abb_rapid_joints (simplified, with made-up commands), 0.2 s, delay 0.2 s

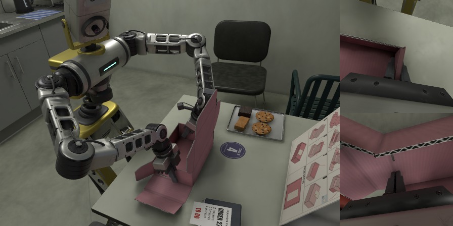R joints 79 39 -106 112 -125 69 -99, 426 -129 767, 29 1 -96, -3 100 0, 3. L joints 89 25 -118 87 -64 76 -126, 363 109 776, -46 -2 -89, -2 100 -1, 10. Torso joints 356. Base. Camera 737 -702 1521, -39 72 -58, 89 45 -6
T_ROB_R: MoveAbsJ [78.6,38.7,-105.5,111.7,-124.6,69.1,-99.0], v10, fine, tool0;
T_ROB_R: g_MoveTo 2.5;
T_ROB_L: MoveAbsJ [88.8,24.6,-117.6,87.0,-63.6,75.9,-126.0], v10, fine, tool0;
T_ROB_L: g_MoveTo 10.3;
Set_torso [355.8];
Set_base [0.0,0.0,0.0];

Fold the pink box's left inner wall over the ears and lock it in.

T_ROB_R: MoveAbsJ [77.6,38.3,-106.1,110.2,-124.5,67.8,-99.7], v50, fine, tool0;
T_ROB_R: g_MoveTo 0.0;
T_ROB_L: MoveAbsJ [85.3,22.8,-118.0,80.8,-61.2,78.7,-130.1], v150, fine, tool0;
T_ROB_L: g_MoveTo 0.3;
Set_torso [353.4];
Set_base [-0.1,0.0,0.0];
